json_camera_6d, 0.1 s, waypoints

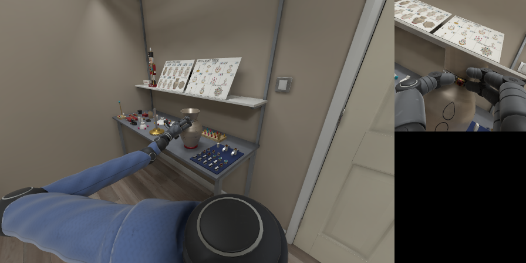R -77 -78 1004, 49 -57 66, 74 -13 -66, 21, tips 0 -23 158, 15 21 160, -15 21 160. Base. Head -72 22. Camera 1284, 0 -92 -38
{"arm": {"position": [-0.077, -0.078, 1.004], "rotation": [-0.461, -0.813, -0.355, 0.737, -0.129, -0.663], "gripper": 0.021, "thumb": [0.000, -0.023, 0.158], "index": [0.015, 0.021, 0.160], "middle": [-0.015, 0.021, 0.160]}, "base": [0.000, 0.000, 0.000], "head": [-1.259, 0.390]}

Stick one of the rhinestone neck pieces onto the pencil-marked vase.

{"arm": {"position": [-0.079, -0.074, 1.003], "rotation": [-0.462, -0.811, -0.359, 0.740, -0.131, -0.659], "gripper": 0.021, "thumb": [0.000, -0.023, 0.159], "index": [0.015, 0.020, 0.160], "middle": [-0.015, 0.021, 0.160]}, "base": [0.000, 0.000, 0.000], "head": [-1.243, 0.394]}
